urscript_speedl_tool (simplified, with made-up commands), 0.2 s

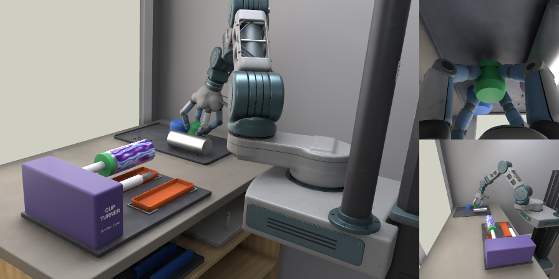R -19 411 1411, -28 94 19, -95 -24 -20, 44, tips 0 -31 156, 32 0 157, 0 32 156, -30 0 155. Base. Camera 467, 2 30 95, 100 -6 0

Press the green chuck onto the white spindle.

speedl(in_tool([0.077, 0.051, -0.163, 0.12, 0.42, 0.49]), a=5)
rq_move(209)
set_thumb([0.000, 0.000, 0.000])
set_index([0.000, 0.000, 0.000])
set_middle([0.000, 0.000, 0.000])
set_ring([0.000, 0.000, 0.000])
set_base([0.000, 0.000, 0.00])
